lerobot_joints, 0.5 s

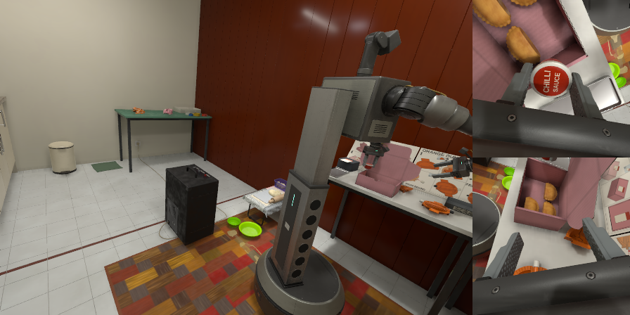R joints 71 34 -79 66 -69 41 -18, 556 -160 219, -24 80 -55, 69 54 48, 80. L joints 94 12 -123 114 -59 -8 78, 417 119 139, -1 1 -100, -94 35 1, 49. Torso joints 851. Base. Camera -814 -879 514, 29 90 -31, 96 -26 12
{"right_j1.pos": 71.1, "right_j2.pos": 34.0, "right_j3.pos": -78.7, "right_j4.pos": 66.2, "right_j5.pos": -69.3, "right_j6.pos": 40.5, "right_j7.pos": -18.3, "right_grip.pos": 73, "left_j1.pos": 94.0, "left_j2.pos": 12.0, "left_j3.pos": -123.1, "left_j4.pos": 113.8, "left_j5.pos": -59.1, "left_j6.pos": -8.4, "left_j7.pos": 77.6, "left_grip.pos": 45, "t1.pos": 851.2, "forward.pos": 0.0, "left.pos": 0.0, "turn_left.pos": 0.0}

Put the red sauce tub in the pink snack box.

{"right_j1.pos": 71.2, "right_j2.pos": 34.2, "right_j3.pos": -78.4, "right_j4.pos": 66.6, "right_j5.pos": -69.5, "right_j6.pos": 40.5, "right_j7.pos": -18.0, "right_grip.pos": 73, "left_j1.pos": 91.7, "left_j2.pos": 6.6, "left_j3.pos": -123.8, "left_j4.pos": 108.0, "left_j5.pos": -57.6, "left_j6.pos": -8.1, "left_j7.pos": 68.9, "left_grip.pos": 42, "t1.pos": 848.4, "forward.pos": 0.0, "left.pos": 0.0, "turn_left.pos": 0.0}
